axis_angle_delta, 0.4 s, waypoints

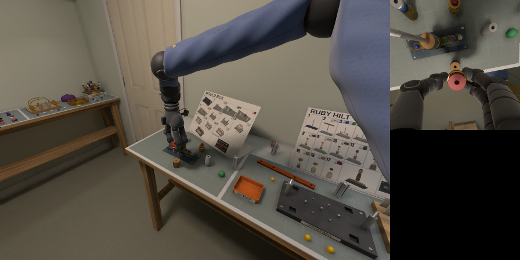R 726 114 972, -1 0 -100, -75 -67 1, 27, tips 0 -25 177, 15 25 178, -15 24 178. Base. Head 2 28. Camera 148 1 1365, 88 3 -47, 3 -100 0

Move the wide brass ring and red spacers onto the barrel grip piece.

position: 0.2 0.0 -1.6; gripper: 1.2; thumb: 0.0 0.6 -0.2; index: 0.0 -0.4 -0.1; middle: 0.0 -0.4 -0.1
base: 0.0 0.0 0.0
